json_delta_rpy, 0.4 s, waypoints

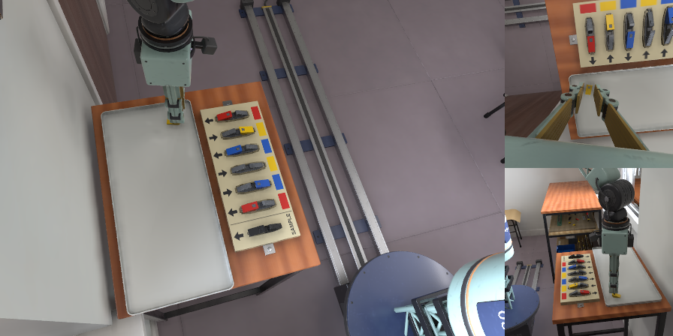R 682 -644 63, -1 1 -100, 24 97 1, 28. Base. Camera 729 -169 805, -22 -36 -91, -96 26 13

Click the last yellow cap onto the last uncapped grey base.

{"arm": {"position": {"x": 11.1, "y": -1.6, "z": -7.0}, "rotation": {"roll": -0.8, "pitch": -1.1, "yaw": -1.4}}, "base": {"forward": 0.1, "left": 0.0, "turn_left": 0.0}}
